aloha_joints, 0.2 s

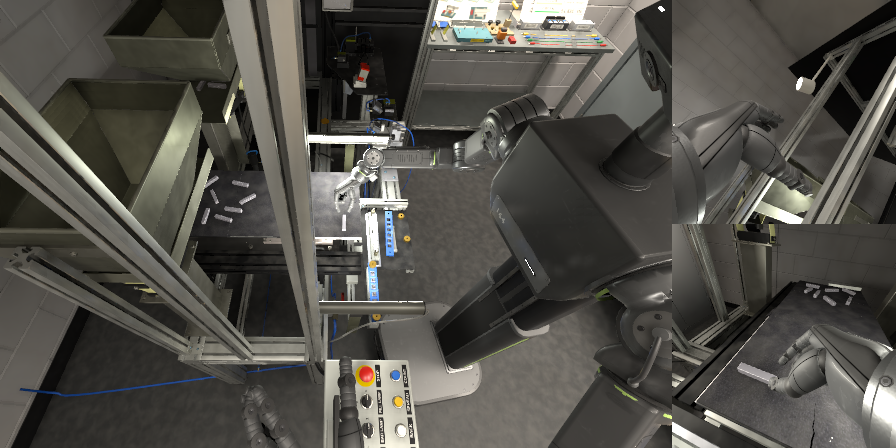R joints -22 30 22 91 79 -51 -16, 378 -385 937, 10 56 -82, 99 -17 0, 11, tips 13 22 104, 12 56 106, 6 36 62, -8 34 55, -18 33 50. L joints 30 35 0 109 103 -34 32, 548 193 1457, 15 -98 13, -88 -19 -43, 81, tips 13 10 103, 18 -89 104, 3 -89 105, -11 -90 102, -24 -88 86. Torso joints 937. Base. Camera 533 235 1793, -11 -55 -83, -99 17 2
[0.518, 0.613, -0.006, 1.902, 1.790, -0.590, 0.563, 1.00, 0.013, 0.010, 0.103, 0.018, -0.089, 0.104, 0.003, -0.089, 0.105, -0.011, -0.090, 0.102, -0.024, -0.088, 0.086, -0.381, 0.522, 0.376, 1.590, 1.378, -0.894, -0.272, 0.14, 0.013, 0.022, 0.104, 0.012, 0.056, 0.106, 0.006, 0.036, 0.062, -0.008, 0.034, 0.055, -0.018, 0.033, 0.050, 0.937, 0.000, 0.000, 0.000]

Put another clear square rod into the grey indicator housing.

[0.518, 0.613, -0.005, 1.902, 1.791, -0.590, 0.563, 1.00, 0.013, 0.010, 0.103, 0.018, -0.089, 0.104, 0.003, -0.089, 0.105, -0.011, -0.090, 0.102, -0.024, -0.088, 0.086, -0.378, 0.500, 0.359, 1.580, 1.362, -0.871, -0.279, 0.14, 0.013, 0.022, 0.104, 0.012, 0.056, 0.106, 0.006, 0.037, 0.062, -0.008, 0.034, 0.055, -0.018, 0.033, 0.049, 0.937, 0.000, 0.000, 0.000]
